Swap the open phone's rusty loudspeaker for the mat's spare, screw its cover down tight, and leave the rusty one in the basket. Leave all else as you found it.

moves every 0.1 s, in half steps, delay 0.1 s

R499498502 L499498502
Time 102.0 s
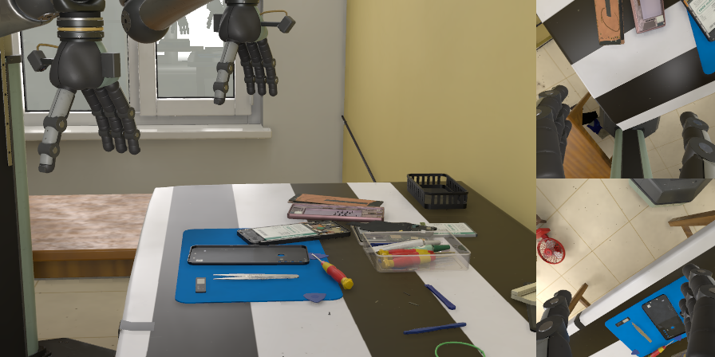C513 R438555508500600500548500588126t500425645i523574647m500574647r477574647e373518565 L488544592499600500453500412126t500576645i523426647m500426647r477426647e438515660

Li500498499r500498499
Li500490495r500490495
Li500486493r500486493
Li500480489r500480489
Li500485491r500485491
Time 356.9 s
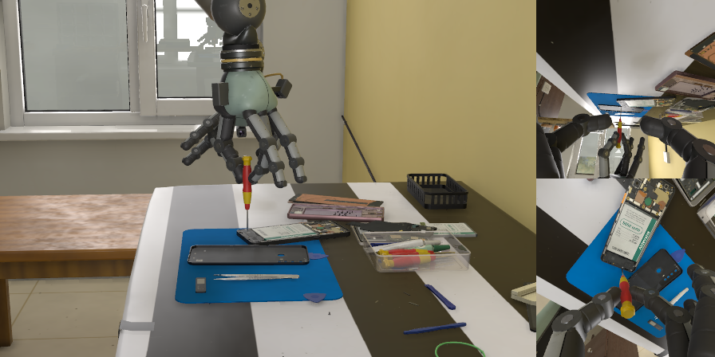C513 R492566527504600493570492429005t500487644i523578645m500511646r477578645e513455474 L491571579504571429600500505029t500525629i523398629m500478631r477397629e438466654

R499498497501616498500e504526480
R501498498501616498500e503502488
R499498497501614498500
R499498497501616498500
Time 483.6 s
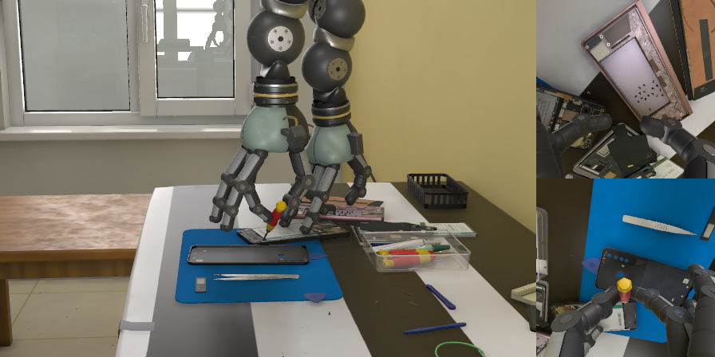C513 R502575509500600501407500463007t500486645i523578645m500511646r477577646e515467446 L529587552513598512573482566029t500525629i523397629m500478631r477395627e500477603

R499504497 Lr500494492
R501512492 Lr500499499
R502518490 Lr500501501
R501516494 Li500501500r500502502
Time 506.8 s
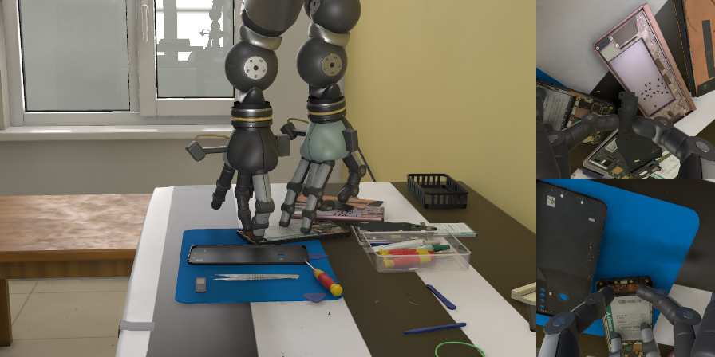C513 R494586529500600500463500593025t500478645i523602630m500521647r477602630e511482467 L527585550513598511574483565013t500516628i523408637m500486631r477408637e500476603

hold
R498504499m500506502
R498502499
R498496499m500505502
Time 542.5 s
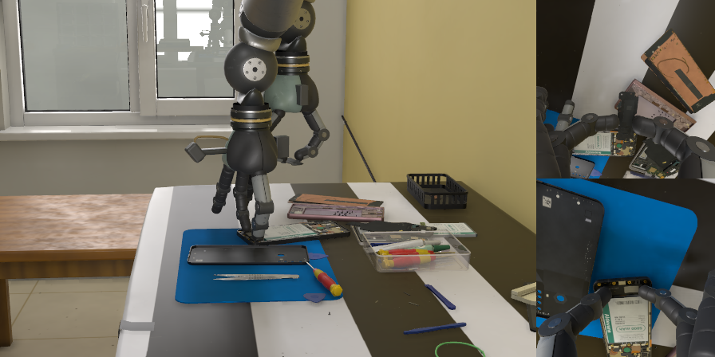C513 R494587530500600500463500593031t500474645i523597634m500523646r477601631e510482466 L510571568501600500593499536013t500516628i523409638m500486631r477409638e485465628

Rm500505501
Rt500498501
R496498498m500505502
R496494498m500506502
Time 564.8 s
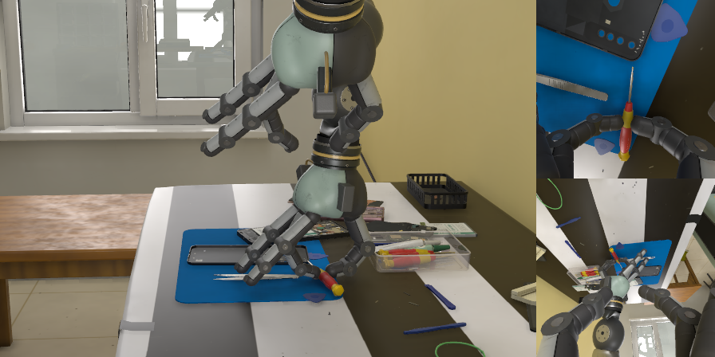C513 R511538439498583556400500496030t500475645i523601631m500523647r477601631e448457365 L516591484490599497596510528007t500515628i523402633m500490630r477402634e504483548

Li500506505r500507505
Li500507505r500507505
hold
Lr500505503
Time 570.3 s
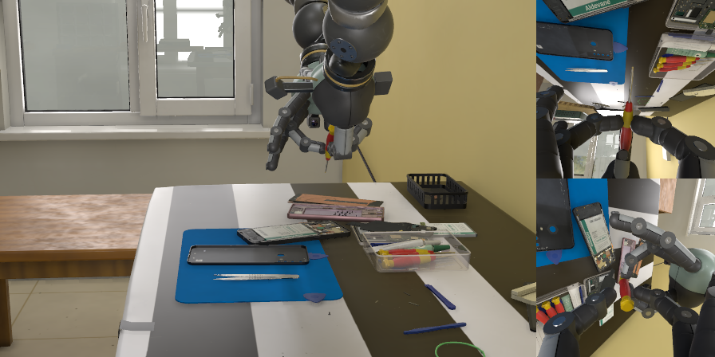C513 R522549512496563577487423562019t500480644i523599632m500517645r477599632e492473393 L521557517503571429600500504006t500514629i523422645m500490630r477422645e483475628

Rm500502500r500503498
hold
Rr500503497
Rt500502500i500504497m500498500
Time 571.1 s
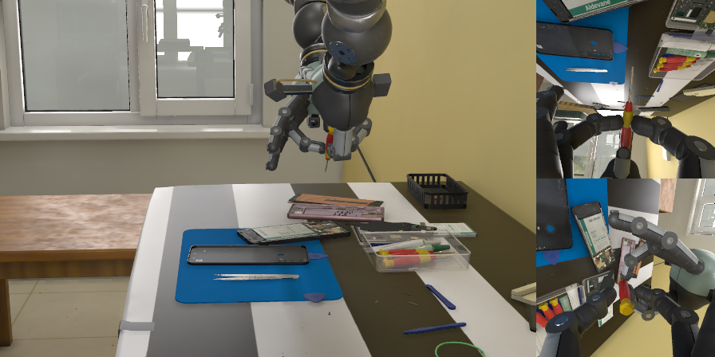C513 R522550512496563578487423562019t500481645i523602630m500517647r477602629e493473394 L521557517503571429600500504006t500514629i523422645m500490630r477422645e483475629

Rt500505500m500495500
Rt500505500m500495500
Rt500501500m500495500
Rt500504498m500494497
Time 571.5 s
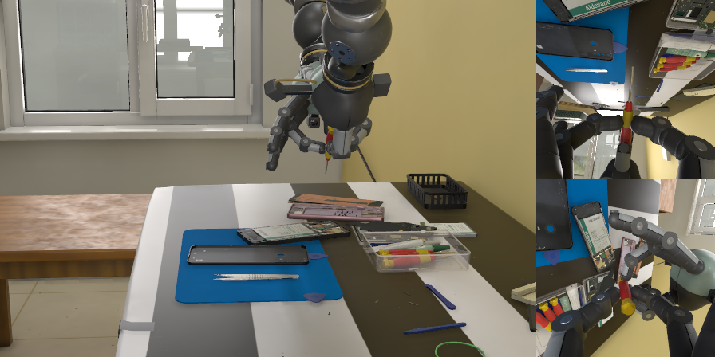C513 R522550512496563578487423562010t500485645i523603629m500513647r477603629e493473394 L521557517503571429600500504006t500514629i523422645m500490630r477422645e483475629

Rt500512494i500496503m500482491r500495504
Rt500520490i500494505m500473484r500494505
Rt500521489i500494505m500471483r500494505
Rt500520490i500494505r500494505
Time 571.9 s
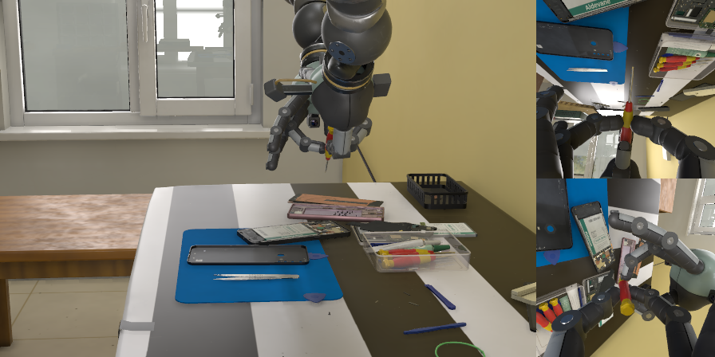C513 R522550512496563578487423562006t500487644i523599632m500510646r477599632e493473394 L521557517503571429600500504006t500514629i523422645m500490630r477422645e483475629

Ri500494505r500494505
Ri500493505r500493505
Ri500493504r500493504
Ri500496503r500494504
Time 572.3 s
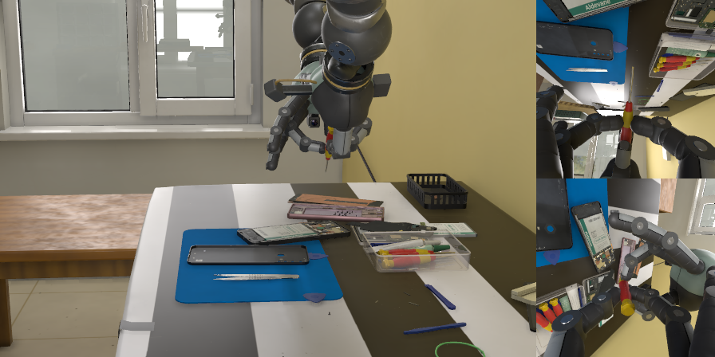C513 R522550513496563578487423562006t500487644i523592638m500510646r477592638e493474394 L521557517503571429600500504006t500514629i523422645m500490630r477422645e483475629

Ri500495503r500493504
Ri500495503r500493504
Ri500498501r500496502
Ri500498501r500497501
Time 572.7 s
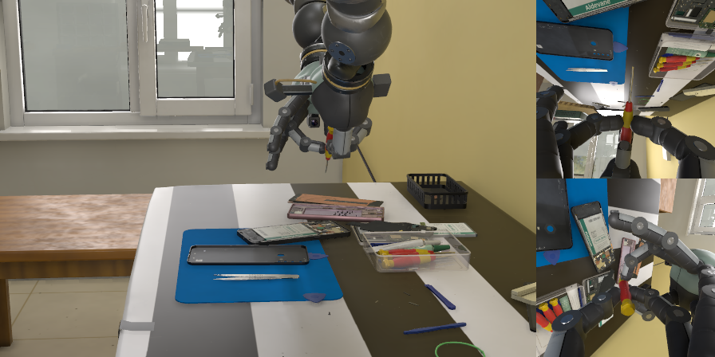C513 R522550513496563578487423562006t500487644i523586642m500510646r477583643e493474394 L521557517503571429600500504006t500514629i523422645m500490630r477422645e483475629

hold
Ri500497502r500497501
Rr500497501 Lt500496498m500508495
Lt500499500m500503499
Ri500499500 Lt500501500m500499500
hold
Lt500501500m500499500
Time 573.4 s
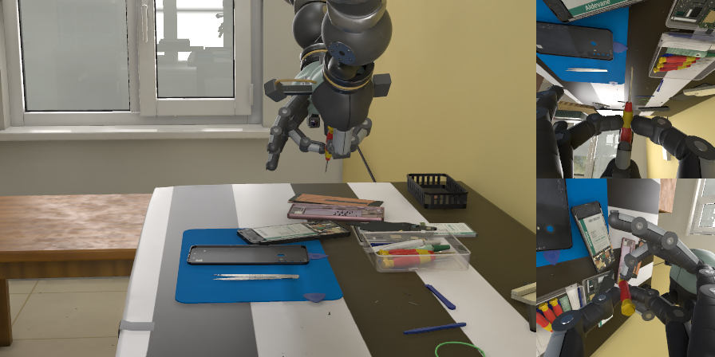C513 R522550512496563578487423562006t500487644i523585642m500510646r477578645e493474394 L521557517503571429600500504007t500515629i523422645m500490631r477422645e483475629

Ri500496502 Lt500502500m500499500
Lt500504500m500497500
Ri500495502 Lt500507500i500492496m500492500r500492496
Lt500509501i500486493m500489500r500485492
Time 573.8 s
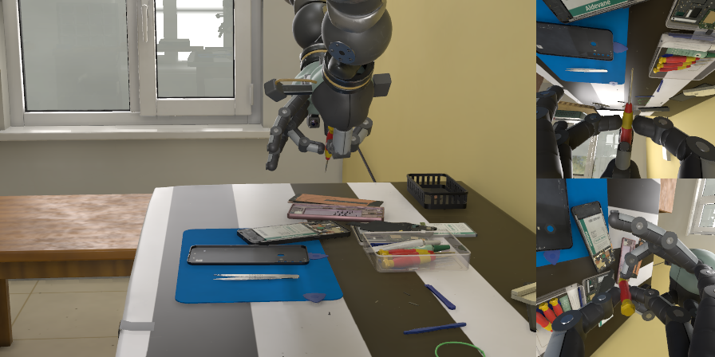C513 R522550512496563578487423562006t500487644i523584643m500510646r477578645e493473394 L521557517503571429600500504011t500517629i523422645m500488631r477422645e483475629

Lt500506500i500486492r500479487
Ri500496502 Lt500503500i500487491r500485490
Li500488491r500488491
Lr500488489
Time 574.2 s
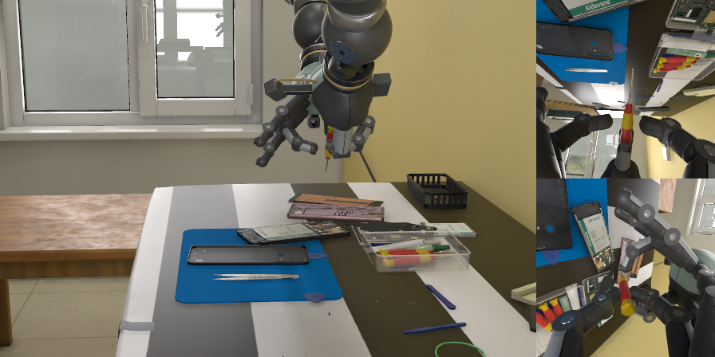C513 R522550512496563578487423562006t500487644i523581643m500510646r477578645e493473394 L521557517503571429600500504028t500524629i523407637m500478631r477403634e483475629

Lr500489489
Li500498498
hold
Li500499499r500499499
hold
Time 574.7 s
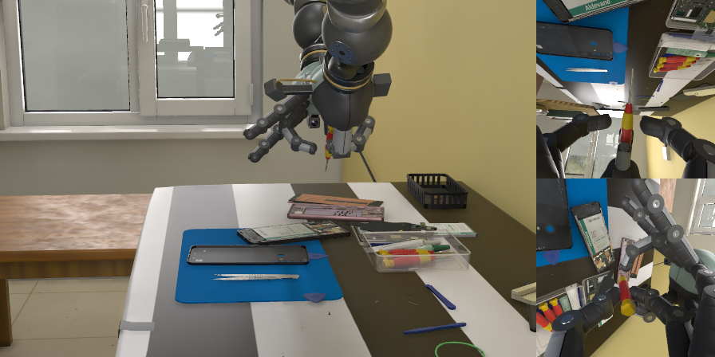C513 R522550512496563578487423562006t500487644i523581644m500510646r477578645e493473394 L521557517503571429600500504029t500524629i523398629m500477631r477391623e483475629

Lr500501501
Lr500502502
Lr500502502
hold
Lr500501501
L499496502r500502502
L497486512
L495474526r500502502
L490468548r500503503
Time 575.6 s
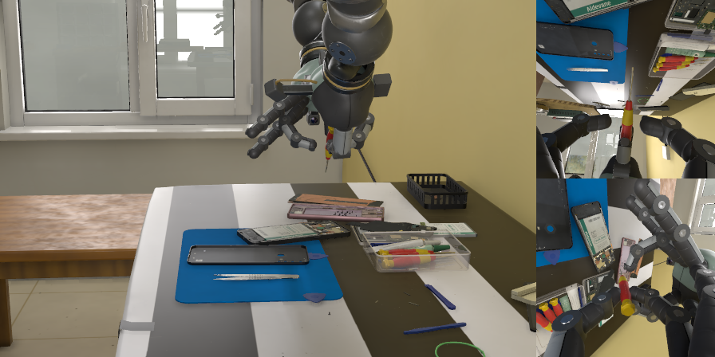C513 R522550512496563578487423562006t500487644i523579644m500510646r477578645e493474394 L521555519503571429600500504029t500524629i523398629m500477631r477395626e482474629

L481474564
L469496574
R499496502496496498500 L459518580
R509490515482480497500 L454530583
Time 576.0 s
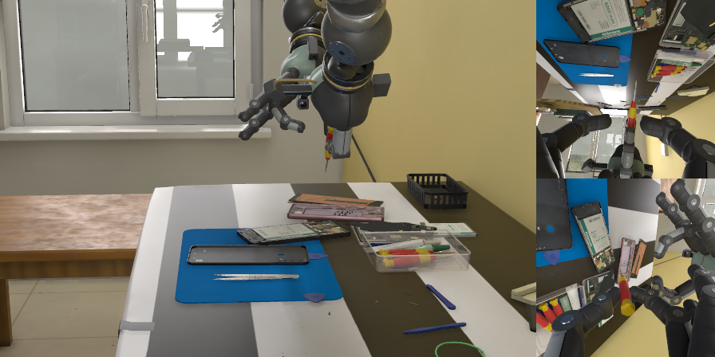C513 R522550512496563577487423562006t500487644i523578645m500510646r477578645e493473394 L516552533503571429600500504029t500524629i523398629m500477631r477397629e472470638

R516482529467464495500e574438591 L453532584e437492536
R518480540459456493500 L453534584
R512484544459452489500 L456532583
R503488549459448485500 L454534583
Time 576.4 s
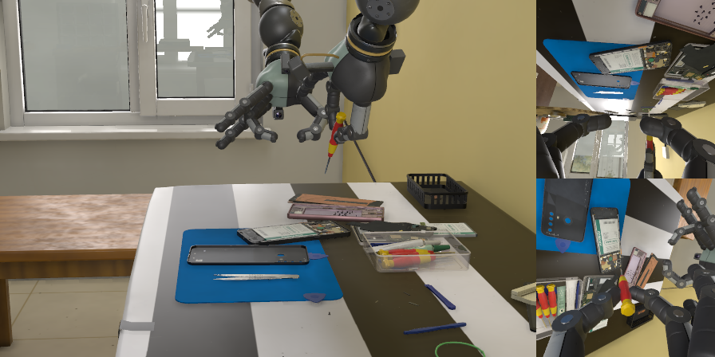C513 R525547519481580557465440572006t500487644i523578645m500510646r477578645e505463410 L506560551503571429600500504029t500524629i523398629m500477631r477397629e457469647

R494494550460448481500 L454532578
R486500548465448476500 L459528571
R480506546468444473500e504444654 L463524562
R475514544470442470500e490452650 L467520551
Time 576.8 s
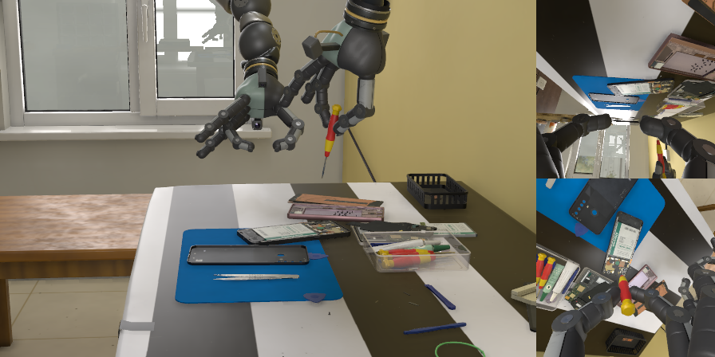C513 R523547529478595524430468564006t500487644i523578645m500510646r477578645e514449443 L497567568503571429600500504029t500524629i523398629m500477631r477397629e444468651

R472518540474440469500e479464635 L474516545
R477524529487438479500e480484598 L481512535
R488528517497436492500e484496563 L483510523
R494530508500434500500e488506549 L492504509
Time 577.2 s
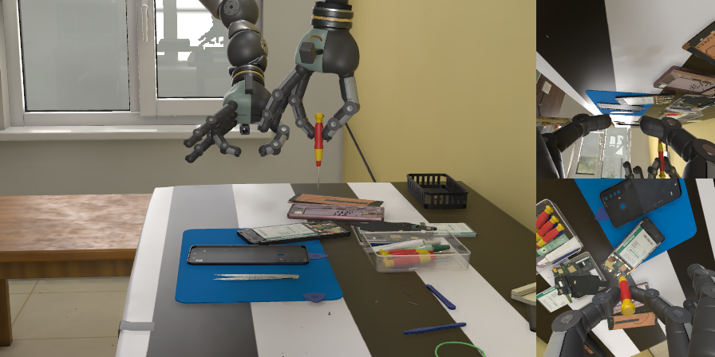C513 R518553537490599502404490527006t500487644i523578645m500510646r477578645e511441470 L492570578503571429600500504029t500524629i523398629m500477631r477397629e438467653

R495534507500432500500e492524538
R495538507500430500500e498546530
R495536507500432500500e498550525
R497520503500456500500e497530516
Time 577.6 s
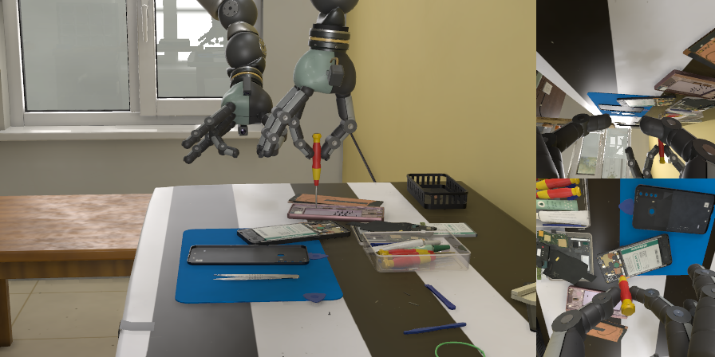C513 R518560538490599497403490477006t500487644i523578645m500510646r477578645e509446478 L492571579503571429600500504029t500524629i523398629m500477631r477397629e437467653

Re500514504
R497498497
hold
hold
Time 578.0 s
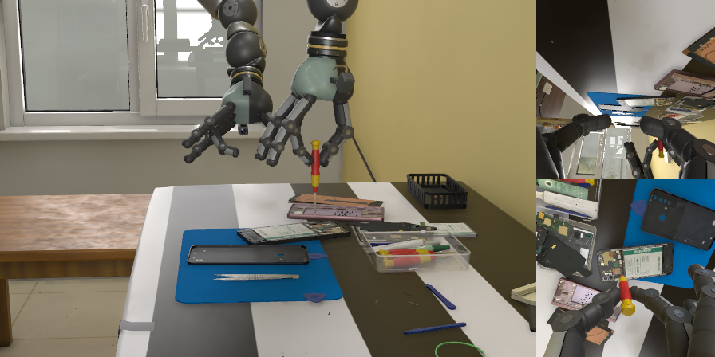C513 R517562539490599496407490465006t500487644i523578645m500510646r477578645e509450479 L492571579503571429600500504029t500524629i523398629m500477631r477397629e437466653

hold
L499498497
hold
R499498497
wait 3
R499504497
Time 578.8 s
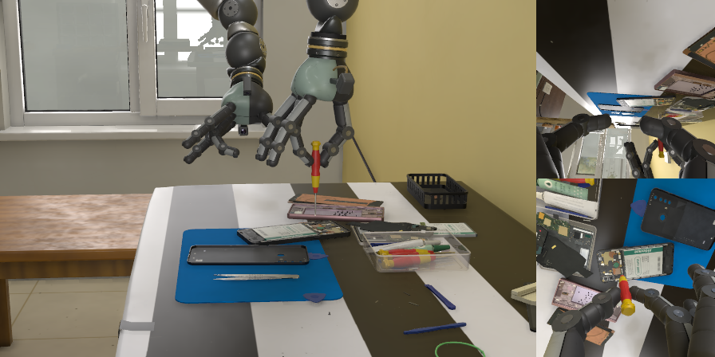C513 R518562539491599496407490465006t500487644i523578645m500510646r477578645e509450479 L492571579503571429600500504029t500524629i523398629m500477631r477397629e437467653

R499508497e503516499
R498512499500498500500e505524498
R496512498e504524500 L499498497
R497508497
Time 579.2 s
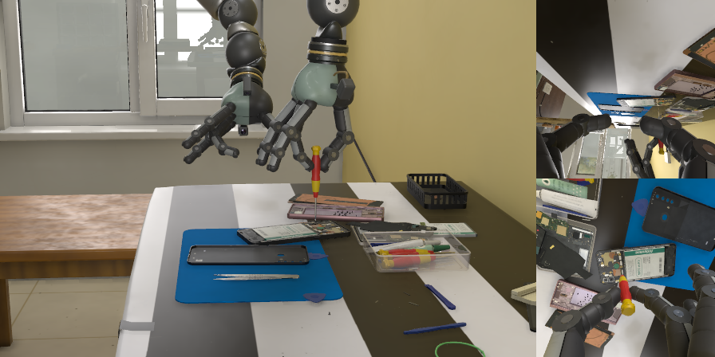C513 R518565539490599496407490464006t500487644i523578645m500510646r477578645e510453479 L492571579503571429600500504029t500524629i523398629m500477631r477397629e437467653

R499502497
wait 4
R497498497
hold
hold
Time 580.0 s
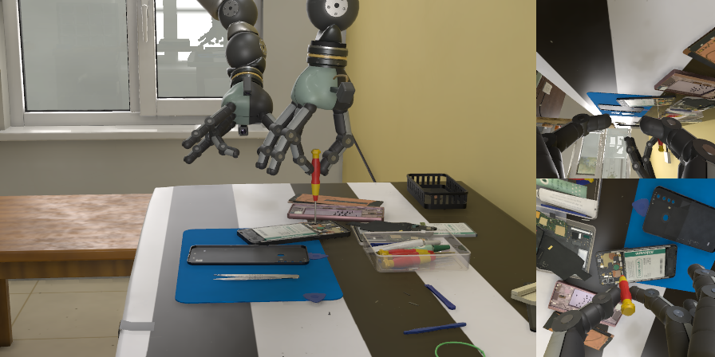C513 R518566538490599496407490464006t500487644i523578645m500510646r477578645e510454479 L492571579503571429600500504029t500524629i523398629m500477631r477397629e437467653

hold
R499506497
R499512497
hold
hold
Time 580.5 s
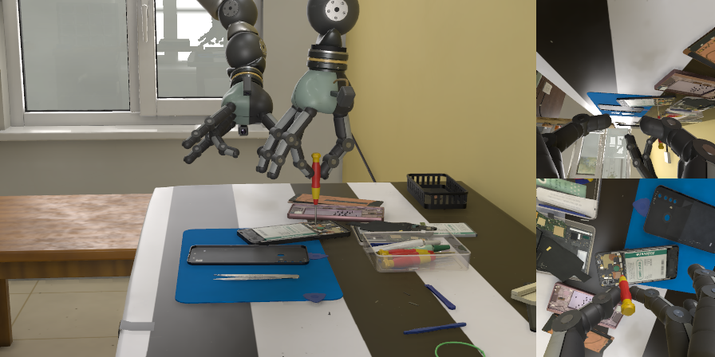C513 R518567538490599496407490464006t500487644i523578645m500510646r477578645e510455479 L492571579503571429600500504029t500524629i523398629m500477631r477397629e437467653

hold
R496500498
R497502497
R499502497
hold
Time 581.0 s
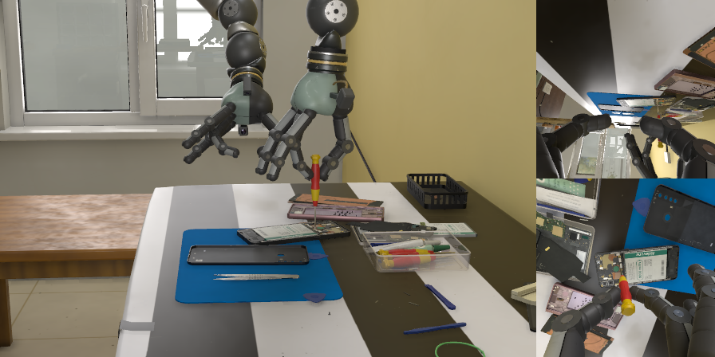C513 R518568538491599496407490464006t500487644i523578645m500510646r477578645e510456479 L492571579503571429600500504029t500524629i523398629m500477631r477397629e437467653

hold
R496502498
hold
hold
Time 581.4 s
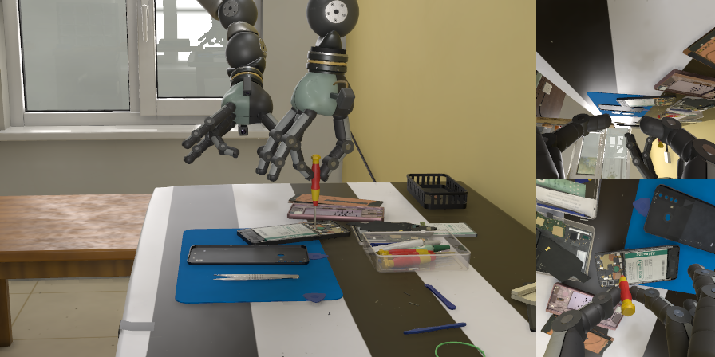C513 R518568538491599496407490464005t500487644i523578645m500511646r477578645e510456479 L492571579503571429600500504029t500524629i523398629m500477631r477397629e437467653

R499502497
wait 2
R497496497
R497490497
R498490499
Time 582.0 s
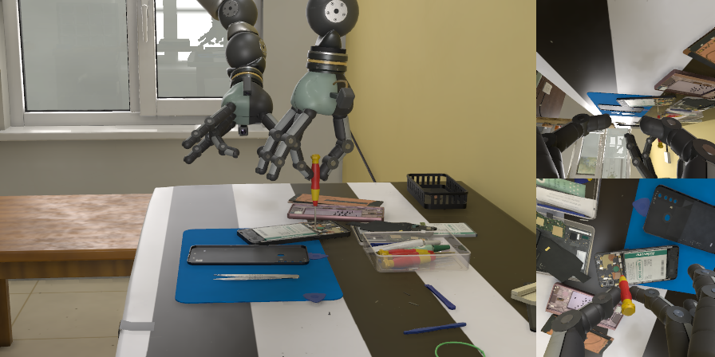C513 R518567538490599496407490464005t500487644i523578645m500511646r477578645e510455479 L492571579503571429600500504029t500524629i523398629m500477631r477397629e437467653

hold
hold
hold
R493498495
R490498493
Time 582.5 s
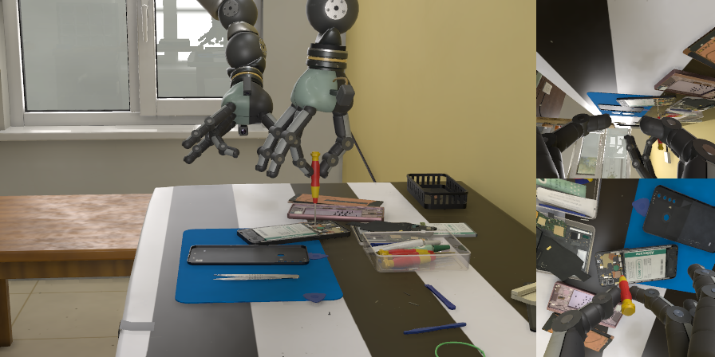C513 R517566538491599496407490464005t500487644i523578645m500511646r477578645e510455479 L492571579503571429600500504029t500524629i523398629m500477631r477397629e437467653

R493500495
R496502498
R496502498
hold
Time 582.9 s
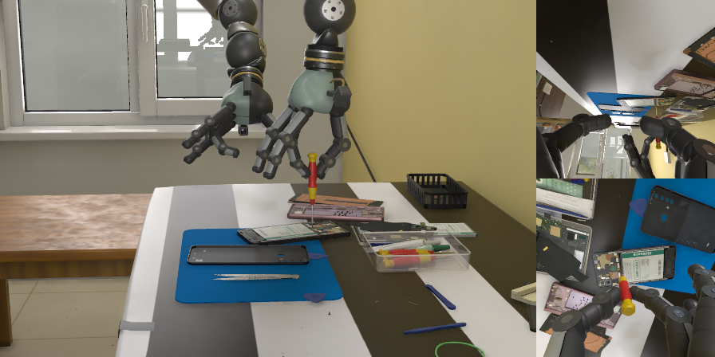C513 R516567538490599496407490464005t500487644i523578645m500511646r477578645e510455478 L492571578503571429600500504029t500524629i523398629m500477631r477397629e437467653

R497498497
hold
hold
hold
